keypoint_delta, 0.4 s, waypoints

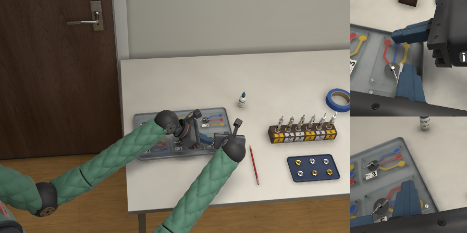R 258 1364 1010, 4 62 78, 100 1 -6, 0. L 188 1360 975, 79 61 7, 10 0 -100, 0. Camera 1405, 3 78 63, 100 -4 0

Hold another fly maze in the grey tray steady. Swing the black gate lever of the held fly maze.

R500500500 L498501501501500496500500505
